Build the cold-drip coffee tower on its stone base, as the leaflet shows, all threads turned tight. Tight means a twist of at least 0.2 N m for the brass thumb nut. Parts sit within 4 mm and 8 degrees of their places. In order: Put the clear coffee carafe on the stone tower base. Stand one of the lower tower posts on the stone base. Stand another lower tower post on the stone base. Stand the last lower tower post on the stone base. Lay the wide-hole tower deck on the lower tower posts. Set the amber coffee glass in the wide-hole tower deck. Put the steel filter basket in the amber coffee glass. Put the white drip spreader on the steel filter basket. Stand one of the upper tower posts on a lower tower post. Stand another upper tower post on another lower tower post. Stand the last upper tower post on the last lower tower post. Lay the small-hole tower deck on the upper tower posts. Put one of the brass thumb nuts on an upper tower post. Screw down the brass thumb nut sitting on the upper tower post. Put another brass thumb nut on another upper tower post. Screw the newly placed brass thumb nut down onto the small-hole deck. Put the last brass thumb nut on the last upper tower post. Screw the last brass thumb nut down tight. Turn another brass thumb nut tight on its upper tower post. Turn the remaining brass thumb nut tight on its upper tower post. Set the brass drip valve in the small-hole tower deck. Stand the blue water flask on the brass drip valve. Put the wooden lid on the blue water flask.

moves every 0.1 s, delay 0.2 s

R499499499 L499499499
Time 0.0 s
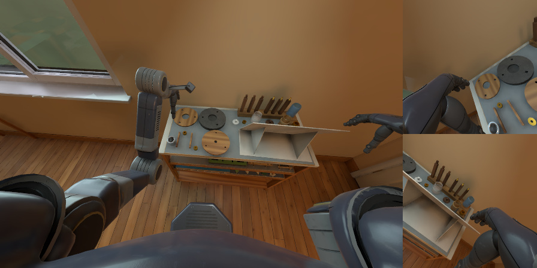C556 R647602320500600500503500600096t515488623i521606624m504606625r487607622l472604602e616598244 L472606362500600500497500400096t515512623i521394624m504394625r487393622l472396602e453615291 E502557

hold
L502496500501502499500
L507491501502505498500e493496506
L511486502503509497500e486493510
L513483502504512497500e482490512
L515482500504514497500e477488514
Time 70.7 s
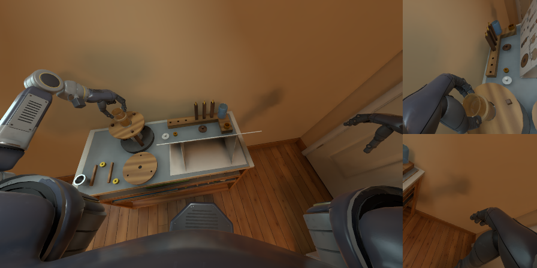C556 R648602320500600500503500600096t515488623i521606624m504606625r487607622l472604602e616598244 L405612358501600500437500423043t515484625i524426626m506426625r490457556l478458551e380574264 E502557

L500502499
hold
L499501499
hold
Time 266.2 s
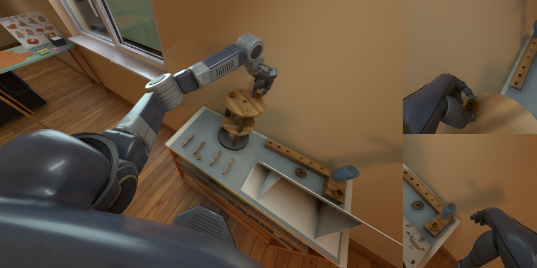C555 R669602261500600500539500592096t515488623i521606624m504606625r487607622l472604602e612598202 L566596377500600500409500458008t507470624i523438626m506455569r490458562l478459556e473564338 E523555

Lt496497500i503503500
Lt496500500i504500500
Lt495502500i505498500
Lt498503500i502497500
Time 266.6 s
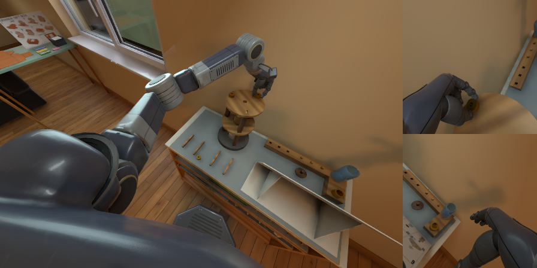C555 R669602261500600500539500592096t515488623i521606624m504606625r487607622l472604602e612598202 L566596377500600500409500458004t501467624i529441626m506455569r490458562l478459556e473564338 E523555

Lt504506500i496494500
Lt511508500i489493500
Lt515507500i486493500
Lt512503499i488498499
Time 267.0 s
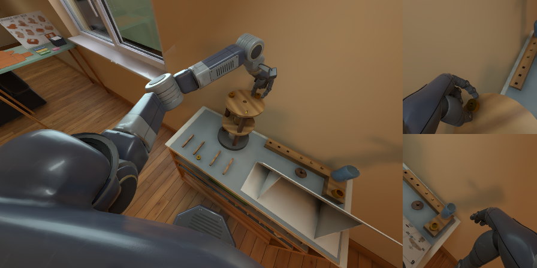C555 R669602261500600500539500592096t515488623i521606624m504606625r487607622l472604602e612598202 L566596377500600500409500458015t506474624i524434626m506455569r490458562l478459556e473564338 E523555

Lt507496499i494504499
Lt503490498i499510498
Lt501487498i501513498
Lt498490498
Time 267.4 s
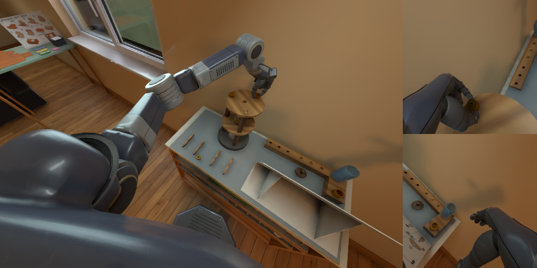C555 R669602261500600500539500592096t515488623i521606624m504606625r487607622l472604602e612598202 L566596377500600500409500458012t515472624i516436625m506456569r490458562l478459556e473564338 E523555

Lt498490498i502511497
Lt497490498i503511497
Lt497489498i505511497
Lt496487498i505511497
Lt496487498i505512497
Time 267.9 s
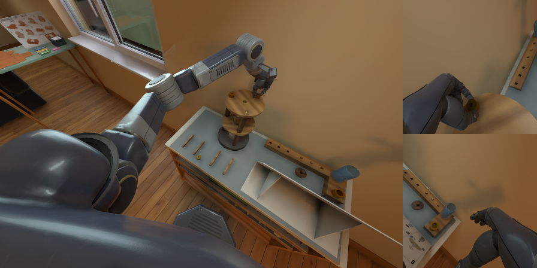C555 R669602261500600500539500592096t515488623i521606624m504606625r487607622l472604602e612598202 L566596377500600500409500458011t513472624i517437626m506456569r490458562l478459556e473564338 E523555

Lt497486498i503513497
Lt498486498i501513497
hold
Lt496498500i503502500
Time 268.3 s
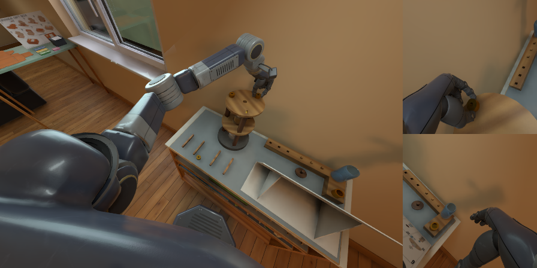C555 R669602261500600500539500592096t515488623i521606624m504606625r487607622l472604602e612598202 L566596377500600500409500458006t504468624i526440626m506455569r490458562l478459556e473564338 E523555

Lt495501500i505499500
Lt496502500i504498500
Lt501505500i499495500
Lt509508500i492492500
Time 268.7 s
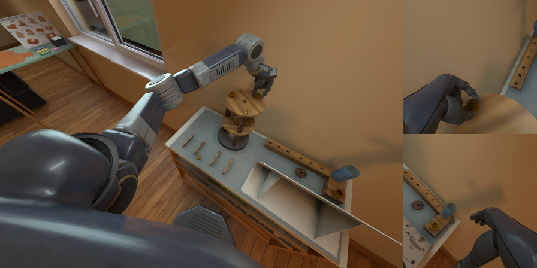C555 R669602261500600500539500592096t515488623i521606624m504606625r487607622l472604602e612598202 L566596377500600500409500458005t498468624i531440626m506455569r490458562l478459556e473564338 E523555

Lt515508500i487492500
Lt514506499i487495499
Lt509499499i492502499
Lt504492498i497509498
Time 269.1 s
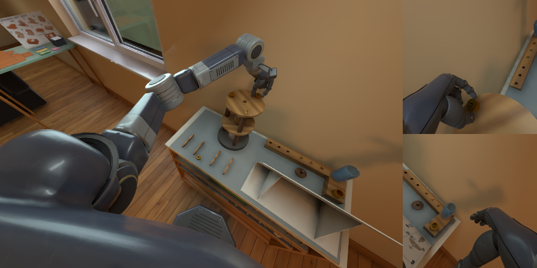C555 R669602261500600500539500592096t515488623i521606624m504606625r487607622l472604602e612598202 L566596377500600500409500458017t510475624i521432626m506455569r490458562l478459556e473564338 E523555

Lt501487498i500513498
Lt498489498i501512498
Li502511498
Lt498490498i503511497
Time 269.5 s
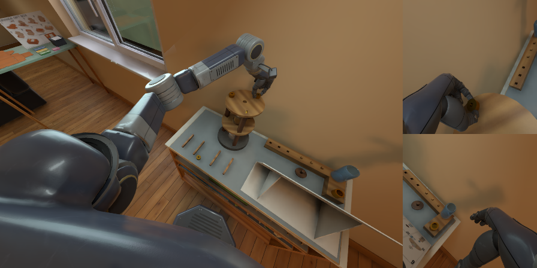C555 R669602261500600500539500592096t515488623i521606624m504606625r487607622l472604602e612598202 L566596377500600500409500458011t515472623i515436625m506456569r490458562l478459556e473564338 E523555

Lt497489498i504511497
Lt496488498i505511497
Lt496487498i505512497
Lt497486498i504512497
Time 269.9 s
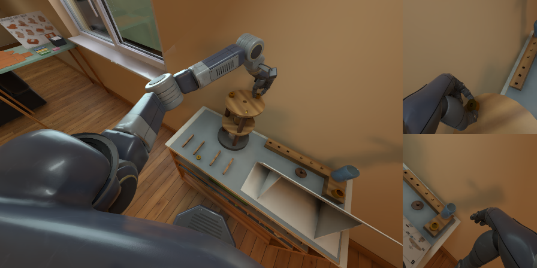C555 R669602261500600500539500592096t515488623i521606624m504606625r487607622l472604602e612598202 L566596377500600500409500458011t511472624i519437626m506455569r490458562l478459556e473564338 E523555

Lt498486498i502513497
Lt500486498
Lt496497500i503503500
Lt495500500i504500500
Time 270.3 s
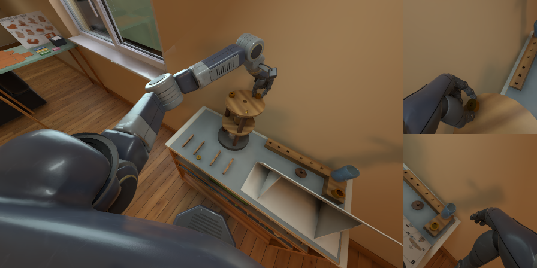C555 R669602261500600500539500592096t515488623i521606624m504606625r487607622l472604602e612598202 L566596377500600500409500458006t504468624i526440626m506455569r490458562l478459556e473564338 E523555

Lt495501500i505498500
Lt499503499i501496499
Lt506506500i495493500
Lt513508500i488492500
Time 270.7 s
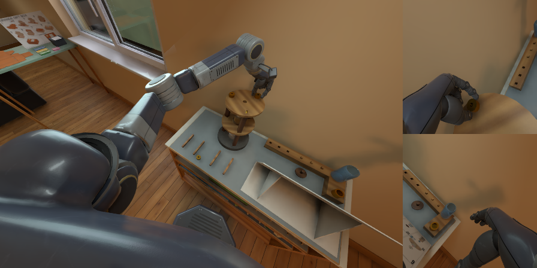C555 R669602261500600500539500592096t515488623i521606624m504606625r487607622l472604602e612598202 L566596377500600500409500458006t498469624i531439626m506455569r490458562l478459556e473564338 E523555

Lt515507500i486494500
Lt511502499i490499499
Lt506495499i495506499
Lt502489498i499512498
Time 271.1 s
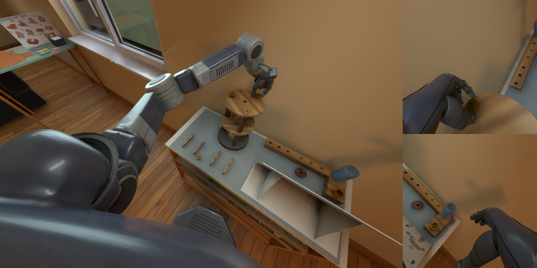C555 R669602261500600500539500592096t515488623i521606624m504606625r487607622l472604602e612598202 L566596377500600500409500458017t514476624i517432626m506455569r490458562l478459556e473564338 E523555

Lt501488498i501513498
Lt498490498
Lt498490498i503510497
Lt497489498i504511497
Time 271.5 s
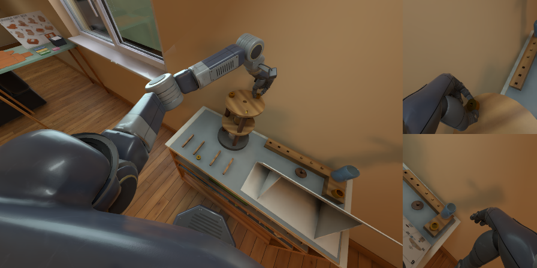C555 R669602261500600500539500592096t515488623i521606624m504606625r487607622l472604602e612598202 L566596377500600500409500458011t515472624i515436626m506456569r490458562l478459556e473564338 E523555

Lt496488498i505511497
Lt496487498i505512497
Lt496486498i504512497
Lt497486498i502513497
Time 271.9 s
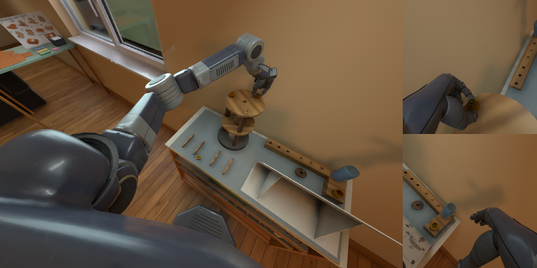C555 R669602261500600500539500592096t515488623i521606624m504606625r487607622l472604602e612598202 L566596377500600500409500458010t511471624i520437626m506455569r490458562l478459556e473564338 E523555

Lt499486498i501513497
Lt501487498
Lt496499500i503501500
Lt495502500i504498500
